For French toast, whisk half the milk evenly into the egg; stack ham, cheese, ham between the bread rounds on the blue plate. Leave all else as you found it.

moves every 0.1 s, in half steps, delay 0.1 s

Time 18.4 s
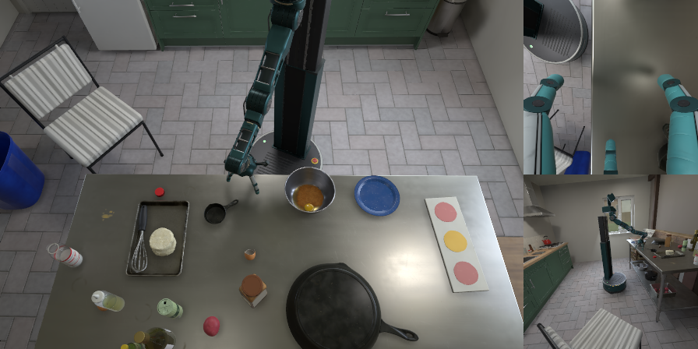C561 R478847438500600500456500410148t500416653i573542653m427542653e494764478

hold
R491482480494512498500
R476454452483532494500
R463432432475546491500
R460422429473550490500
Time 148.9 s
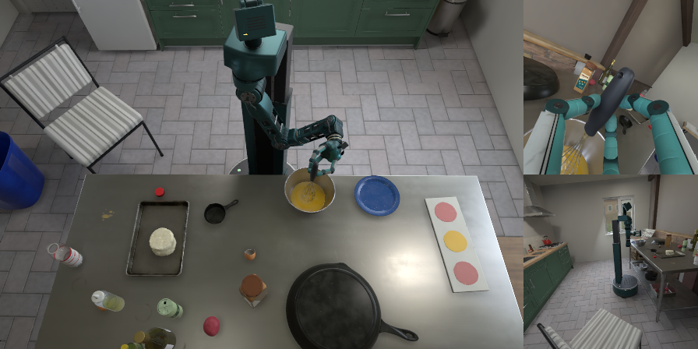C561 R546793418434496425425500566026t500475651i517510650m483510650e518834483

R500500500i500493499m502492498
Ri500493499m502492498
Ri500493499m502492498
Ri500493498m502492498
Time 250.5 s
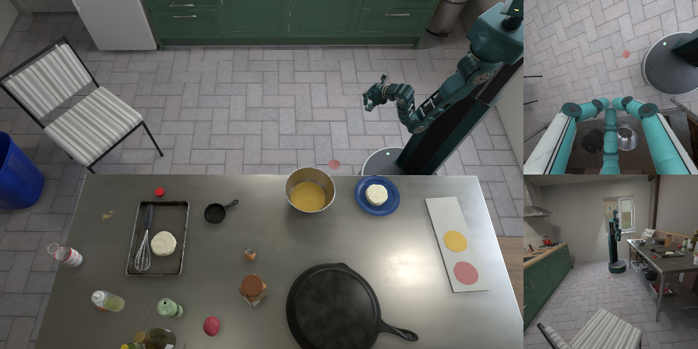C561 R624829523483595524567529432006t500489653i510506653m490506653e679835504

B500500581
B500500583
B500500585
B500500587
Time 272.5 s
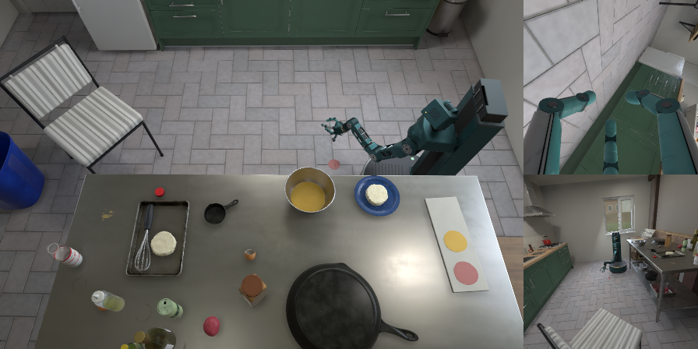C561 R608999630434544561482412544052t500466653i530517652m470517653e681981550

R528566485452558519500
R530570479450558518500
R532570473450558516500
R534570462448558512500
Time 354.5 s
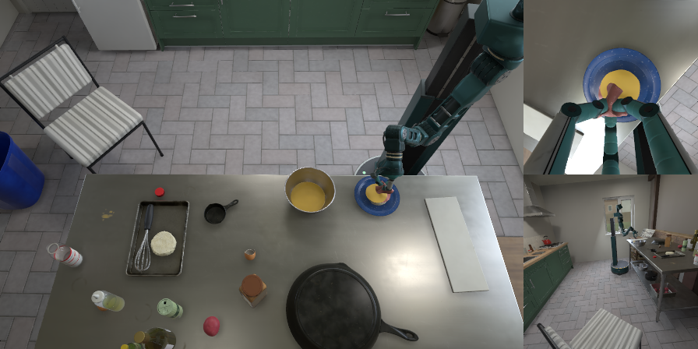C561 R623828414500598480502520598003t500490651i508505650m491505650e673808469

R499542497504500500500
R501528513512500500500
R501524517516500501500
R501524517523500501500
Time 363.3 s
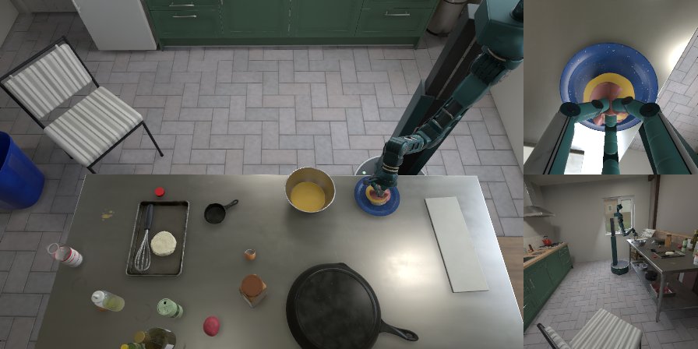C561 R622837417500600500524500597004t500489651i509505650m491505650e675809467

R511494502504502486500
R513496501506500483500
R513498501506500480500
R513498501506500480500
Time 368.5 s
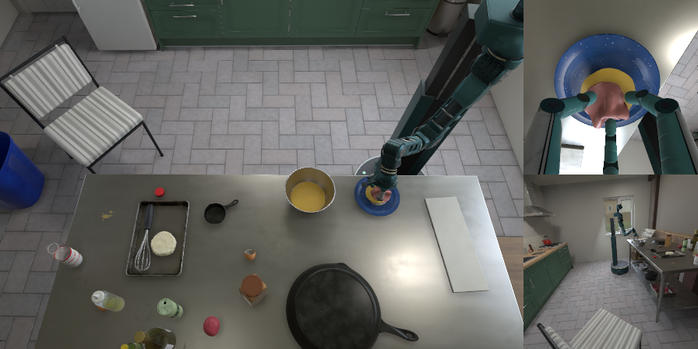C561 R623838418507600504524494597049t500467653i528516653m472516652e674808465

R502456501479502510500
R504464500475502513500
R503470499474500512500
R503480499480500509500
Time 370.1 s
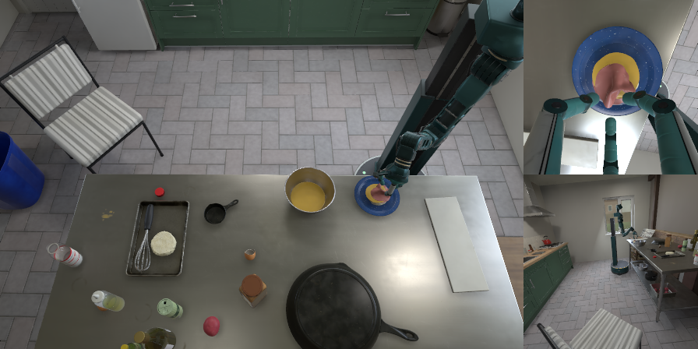C561 R631832416497600494538506592040t500472652i525514652m475515652e682811469

R518526497509510496500i496498500m503498500
R507526500t500501500i499499500m501499500
R502524501t500505498i494497498m506497498
R500522500500500500500t500501500i499500500m501500500
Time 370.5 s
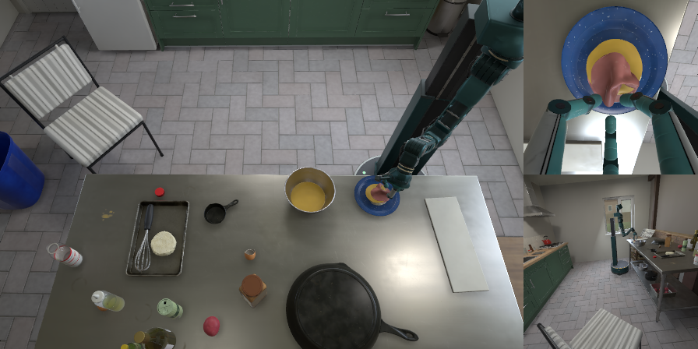C561 R634837416500600500543500590033t500476652i521512652m478513652e685812469

R500512500t500502499i497498499m503499499
Rt500506498i492495497m507496497
Rt500499500i500500501m500500501
Rt500502500i497498499m503498500
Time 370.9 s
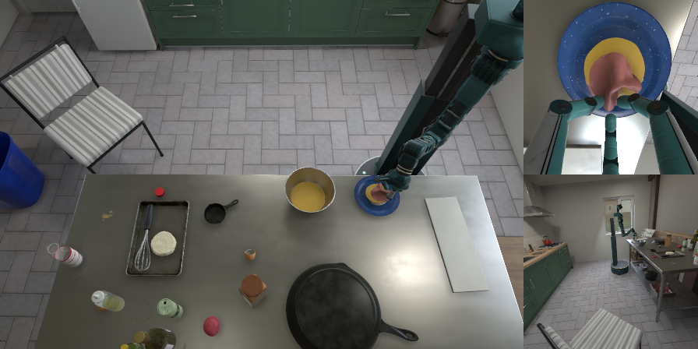C561 R634839416499600500544500590021t500481650i515509650m483510650e686812470

Rt500498502i502501502m497502502
Rt500505501i496498501m503498501
Rt500508501i494497501m507496501
Rt500503499i496498498m505497498
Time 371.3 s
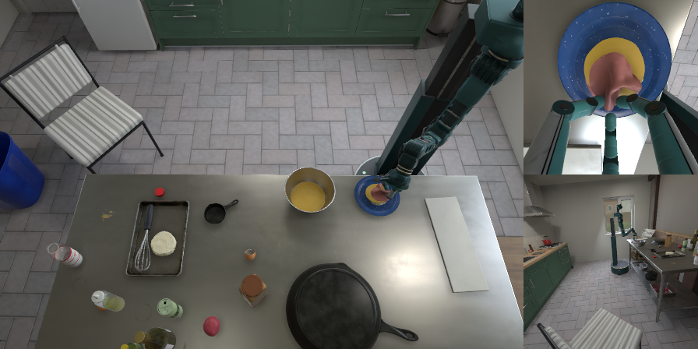C561 R634839416499600500543500590020t500482652i515508652m483510652e686812470

Rt500501500i499500500m501500500
Rt500503501i498499501m503498501
Rt500503499i497498499m503498499
Rt500509496i490494494m511494494
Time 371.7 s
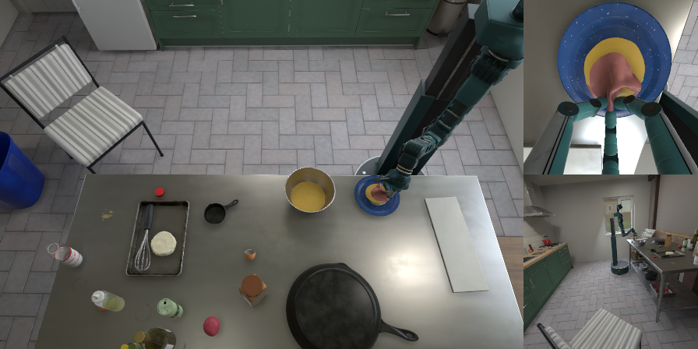C561 R634839416499600500543500590011t500486653i512507652m488507653e686812470

Rt500513493i484491490m516491490
hold
Rm512493493
hold
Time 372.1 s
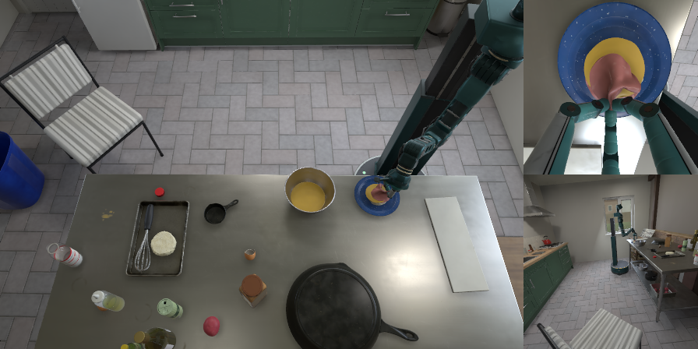C561 R634839416499600500543500590003t500490651i508505650m492505650e686812470

hold
R500494500
R498486499
R496480500499500502500
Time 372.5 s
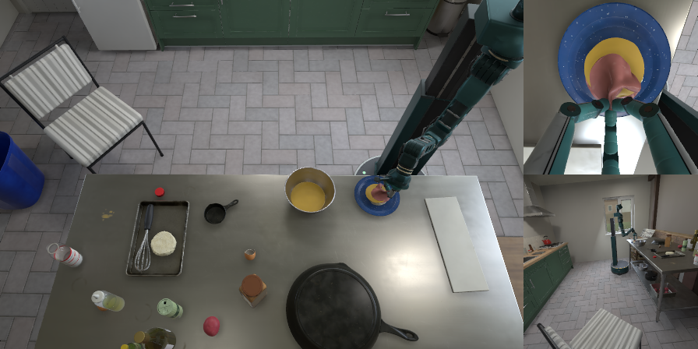C561 R634839416499600500543500590003t500490651i508505650m492504650e686812470

R494480498500500504500
R491480499500500507500
R491478499501500510500
R491480499500500512500
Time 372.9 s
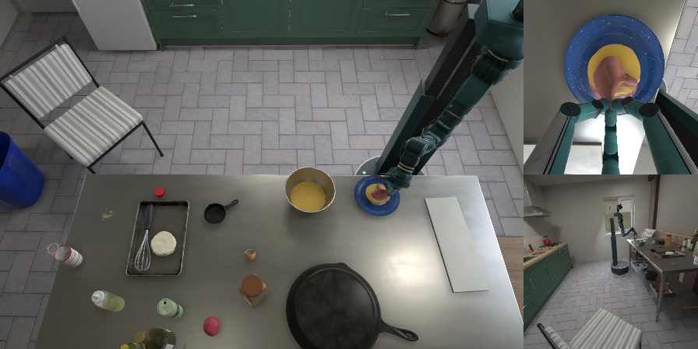C561 R633834416496600500543502590003t500490651i508505650m492504650e685812469

R491482499499500509500
R493488500500500507500
R494492501
hold
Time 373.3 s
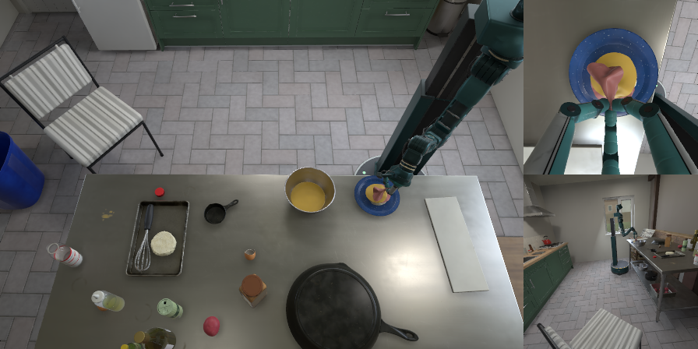C561 R631831416490599500543505590003t500490651i508505650m492504650e685812468

R500498500
hold
hold
hold
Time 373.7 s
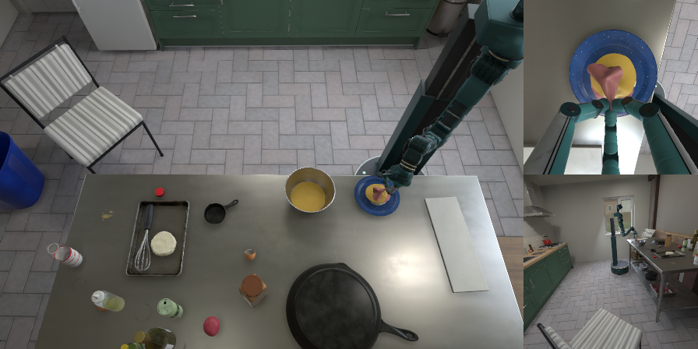C561 R631831416489599500543505590003t500490651i508505650m492504650e685812468

hold
hold
R495506511
R491512522499500502500
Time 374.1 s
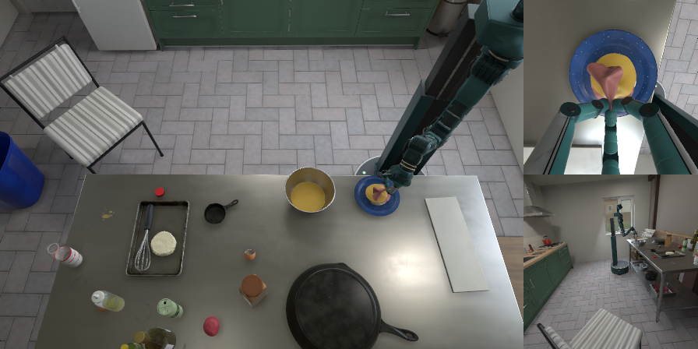C561 R631831416489599500543505590003t500490651i508505650m492504650e685812468

R489514529
R489512529
R491512530
R490512527
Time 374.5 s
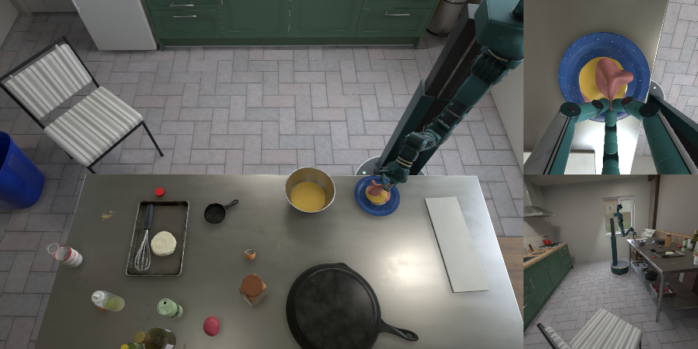C561 R628834421489599499543506590003t500490651i508505650m492504650e686812471

R498514515500500493500
R504516500500500488500
R510514492501500487500
R513514487502500485500
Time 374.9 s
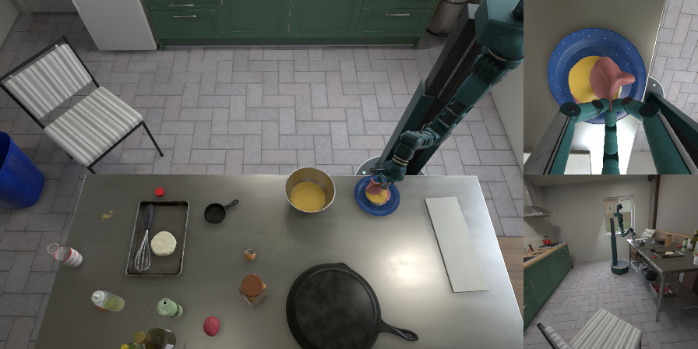C561 R628837424494600499543503590003t500490651i508505650m492504650e686813473

R511512486502500482500
R511512486501500484500
R510510488500500486500
R509508489501500487500
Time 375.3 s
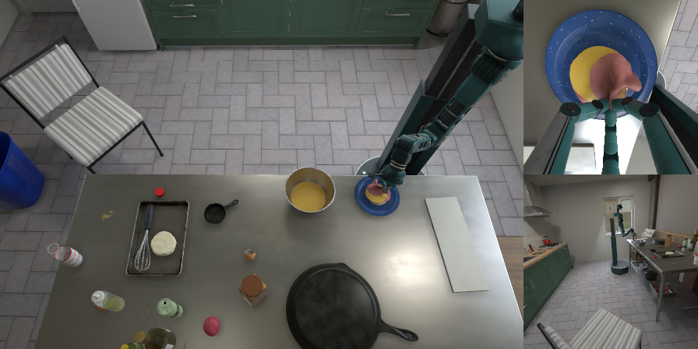C561 R631839421505600500543497590003t500490651i508505650m492504650e684812471

R507506493502500489500
hold
R501502498
hold
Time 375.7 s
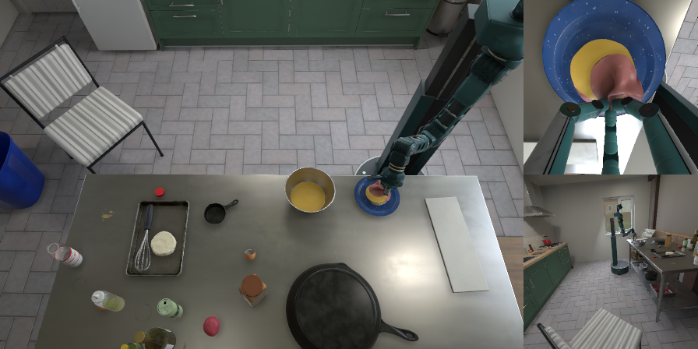C561 R632840420511599501543494590003t500490651i508505650m492504650e682811469

hold
hold
hold
R500500496500490500500
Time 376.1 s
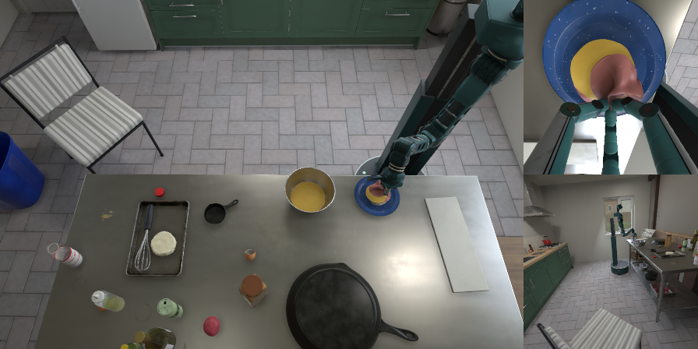C561 R632840420511599501543494590003t500490651i508505650m492504650e682811469

R500498493500480500500
R499498490499474502500
R500500493499474502500
R500498493499472502500
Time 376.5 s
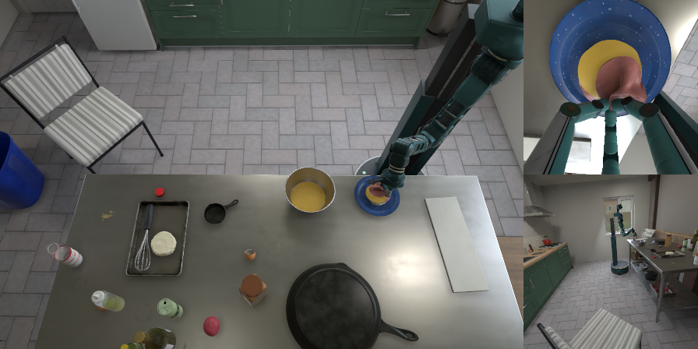C561 R632840418510599502530495595003t500490651i508505650m492504650e680811468

R498498492499474502500
R498498492499476502500
R500500493500480500500
R500500496500484500500
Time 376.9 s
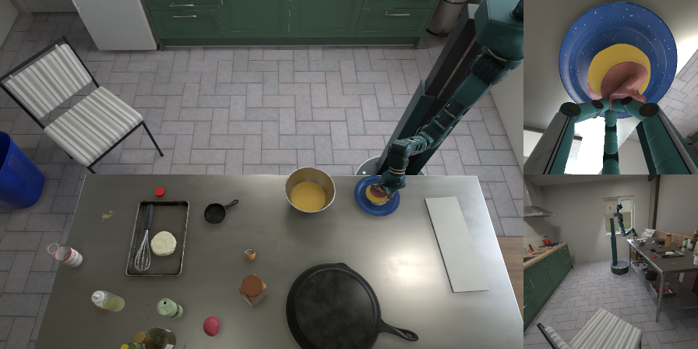C561 R632840417508600504513495599003t500489651i508505650m492504650e678810467

R499500497500490500500
R501498498
hold
hold
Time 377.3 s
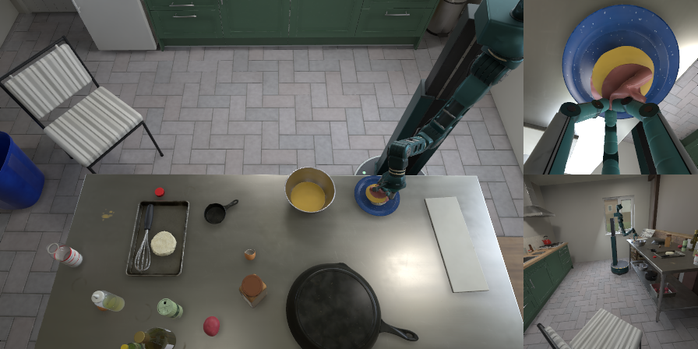C561 R632840416508600504507495600003t500489651i508505650m492504650e677809466

hold
hold
hold
hold
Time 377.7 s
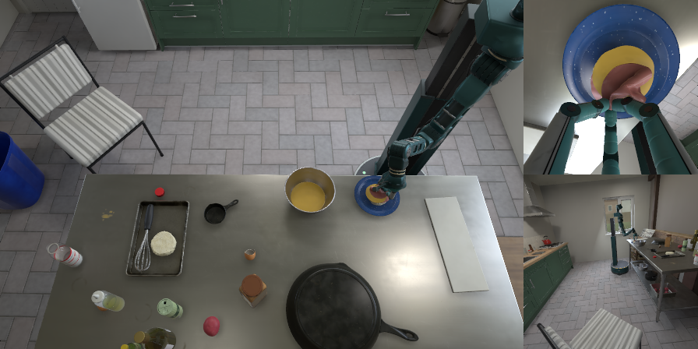C561 R632840416508600504507495600003t500489651i508505650m492504650e677809466

R498490503499514502500
R495478504500530504500
R494472506500540504500
R494470506498538503500
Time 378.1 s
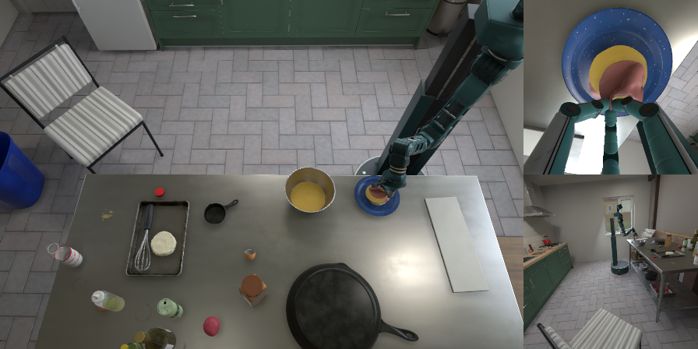C561 R631837417507600503521496598003t500489651i508505650m492504650e678810467

R492470505500532496500
R487470501501526487500
R481472500504516474500
R479476499505506465500
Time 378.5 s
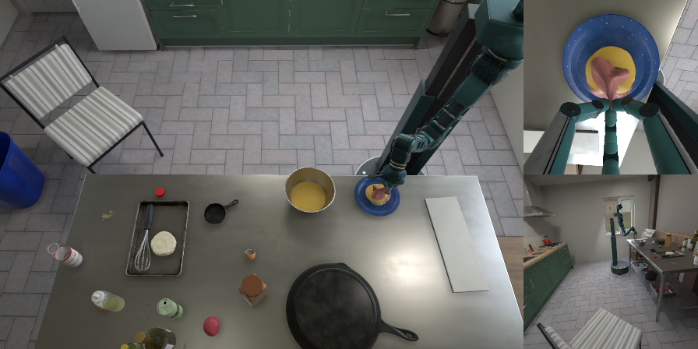C561 R630831417513599501541494591003t500490651i508505650m493504650e676809465

R479474499505500463500
R481474500503498462500
R482478498503500462500
R482482498503500462500
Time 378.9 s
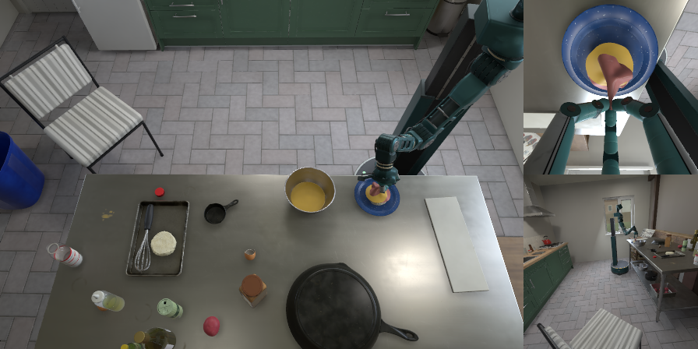C561 R626826417539592504538480590003t500490651i508505650m492504650e663801461

R482486498503500462500
R481488500503500462500
R481488500503500462500
R482490498502500463500
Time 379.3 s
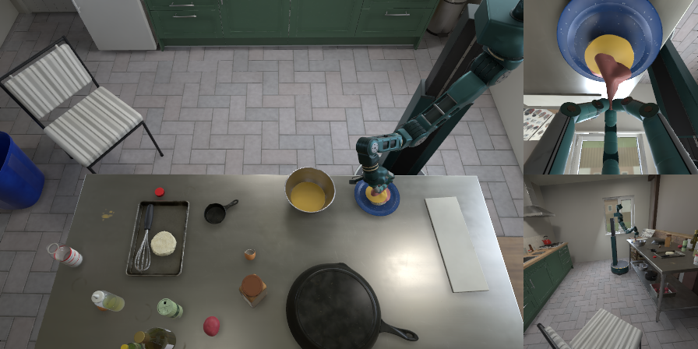C561 R623822417563578506531468590003t500490651i508505650m493504650e651792458

R485490498503500466500
R488492500504500472500
R491494499503500481500
R496498500500502488500
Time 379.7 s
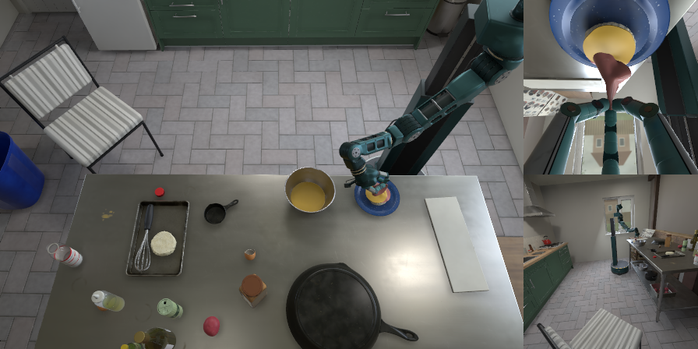C561 R621820417579561508522460589003t500490651i508505650m493504650e640780456

hold
R500500500501500498500
hold
R500500500500500500500
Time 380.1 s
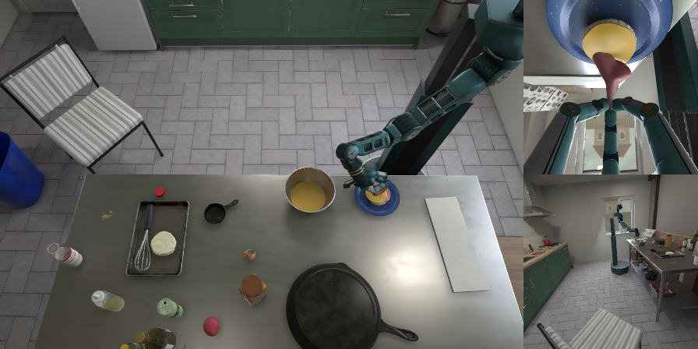C561 R621820417581558508521459589002t500490651i508505650m493504650e638777455

hold
hold
hold
hold
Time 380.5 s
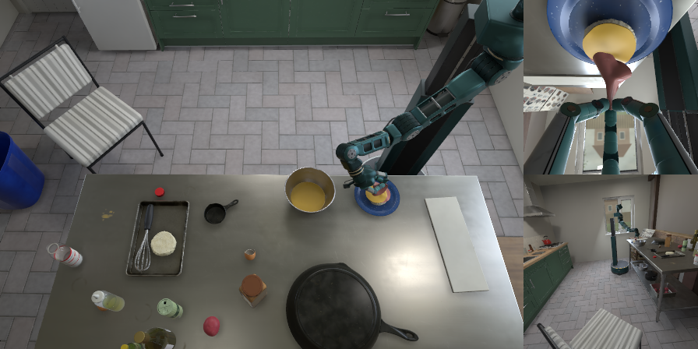C561 R620820417581558507521459589002t500490651i508505650m493504650e638777455

hold
R503498499
hold
hold
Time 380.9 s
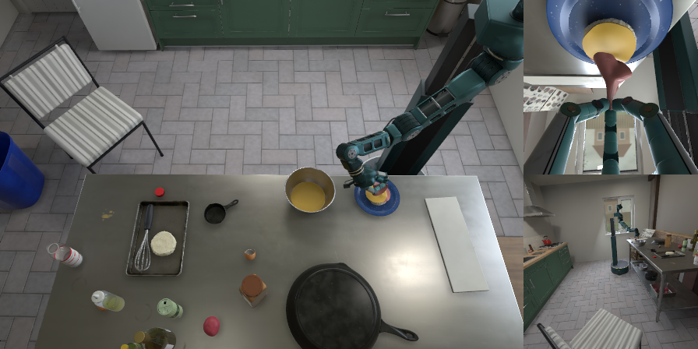C561 R621820417581558507521459589002t500490651i508505650m493504650e638777455

R500500500
hold
hold
hold
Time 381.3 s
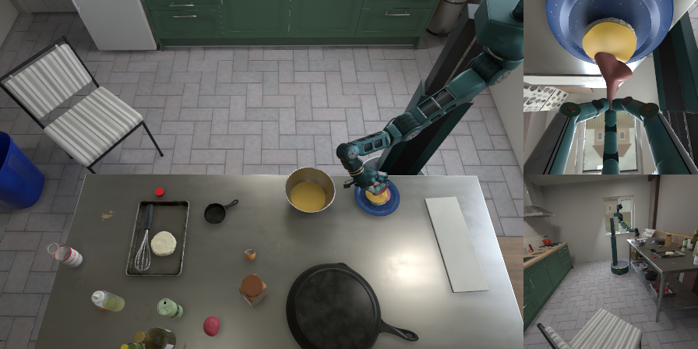C561 R621820417581558507521459589002t500490651i508505650m493504650e638777455

hold
hold
hold
hold
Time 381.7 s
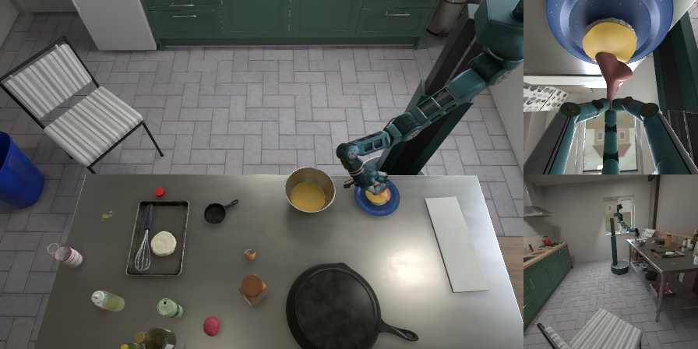C561 R621820417581558507521459589002t500490651i508505650m493504650e638777455

hold
hold
hold
hold
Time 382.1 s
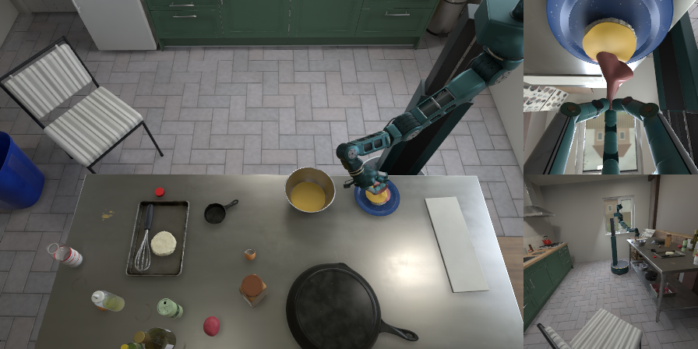C561 R621820417581558507521459589002t500490651i508505650m493504650e638777455

hold
R499510490
R499518478
R501524472
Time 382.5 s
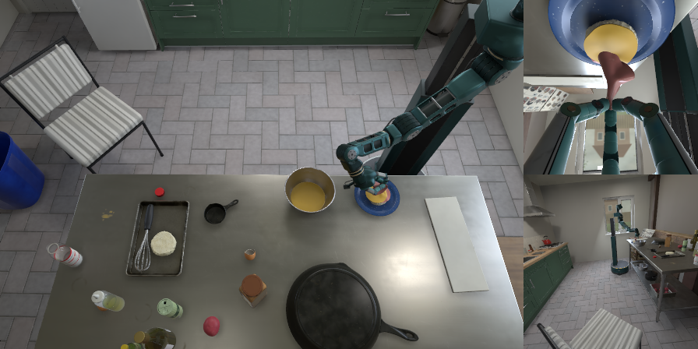C561 R621821416581558507521459589002t500490651i508505650m493504650e638776455

R502524475500500500500
R506522487
R512520500
R515518510
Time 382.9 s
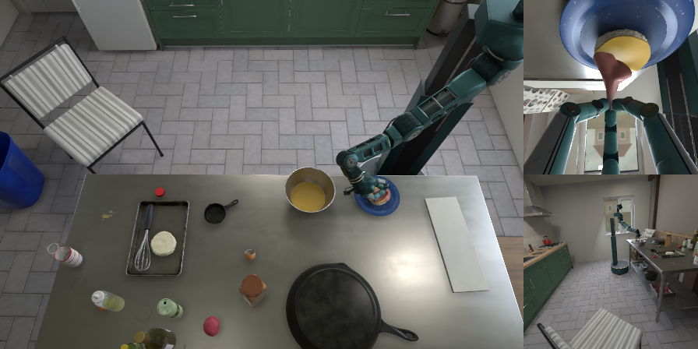C561 R621825412582557508521459589002t500490651i508505650m493504650e636772452

R517516511499500502500
R516516512
R517516511
R516514512501500503500
